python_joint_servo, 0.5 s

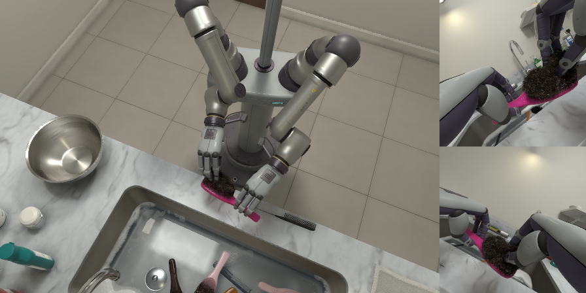R joints -25 26 114 42 -45 -35, 608 -114 402, 65 12 -75, 76 -15 64, 6, tips 16 36 138, 23 58 139, 5 58 139, -12 53 133. L joints -23 41 98 -6 -23 -11, 675 -21 368, 48 -35 -80, -71 37 -60, 18, tips 16 -35 136, 24 -68 137, 5 -69 137, -13 -69 134. Camera 982 -36 1371, -44 -7 -90, -15 99 -1
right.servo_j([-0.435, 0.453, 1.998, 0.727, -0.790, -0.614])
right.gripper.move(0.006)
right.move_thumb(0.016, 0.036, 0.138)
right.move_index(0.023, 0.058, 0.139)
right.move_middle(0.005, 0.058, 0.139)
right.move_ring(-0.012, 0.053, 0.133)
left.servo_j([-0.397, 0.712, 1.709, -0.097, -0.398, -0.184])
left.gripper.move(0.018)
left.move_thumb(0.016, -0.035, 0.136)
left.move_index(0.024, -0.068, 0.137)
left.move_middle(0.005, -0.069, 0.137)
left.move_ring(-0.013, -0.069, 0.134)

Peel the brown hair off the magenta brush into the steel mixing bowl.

right.servo_j([-0.473, 0.433, 1.984, 0.798, -0.782, -0.673])
right.gripper.move(0.000)
right.move_thumb(0.020, 0.075, 0.121)
right.move_index(0.021, 0.035, 0.129)
right.move_middle(0.005, 0.047, 0.132)
right.move_ring(-0.011, 0.052, 0.133)
left.servo_j([-0.397, 0.712, 1.710, -0.099, -0.398, -0.180])
left.gripper.move(0.003)
left.move_thumb(0.018, -0.058, 0.127)
left.move_index(0.023, -0.056, 0.133)
left.move_middle(0.005, -0.064, 0.134)
left.move_ring(-0.013, -0.065, 0.133)
